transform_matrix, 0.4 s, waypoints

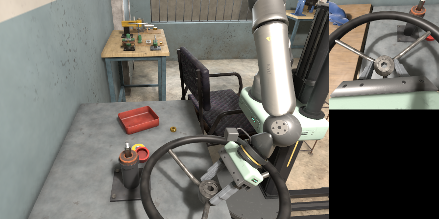R 421 487 112, 66 8 -75, 12 -99 0, 58. Base. Camera 566 852 589, -6 -84 -54, -100 8 0
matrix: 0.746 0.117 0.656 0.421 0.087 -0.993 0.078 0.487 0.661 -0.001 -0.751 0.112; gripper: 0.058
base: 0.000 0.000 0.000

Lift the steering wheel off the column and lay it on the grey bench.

matrix: 0.742 0.138 0.655 0.411 0.107 -0.990 0.087 0.491 0.661 0.006 -0.750 0.046; gripper: 0.048
